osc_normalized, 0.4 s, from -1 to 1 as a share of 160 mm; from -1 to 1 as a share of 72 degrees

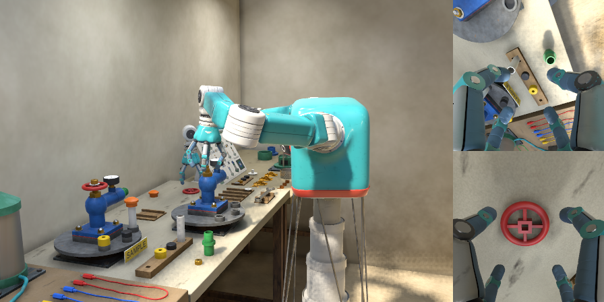R 584 -379 61, -1 1 -100, -83 56 1, 98, tips 0 -56 123, 55 0 124, 0 56 123, -55 0 123. L 394 265 274, 11 0 -99, -99 -9 -11, 62, tips 0 38 123, 37 0 123, 0 -38 123, -38 0 123. Base. Camera 101 1750 605, 15 -97 -19, -99 -15 -2

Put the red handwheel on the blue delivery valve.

[0.040, 0.003, -0.069, 0.004, 0.004, -0.005, -0.56, 0.000, 0.000, 0.000, 0.000, 0.000, 0.000, 0.000, 0.000, 0.000, 0.000, 0.000, 0.000, -0.035, 0.573, 0.005, -0.012, -0.017, 0.087, 0.02, 0.000, 0.000, 0.000, 0.000, 0.000, 0.000, 0.000, 0.000, 0.000, 0.000, 0.000, 0.000, 0.000, 0.000, 0.000]
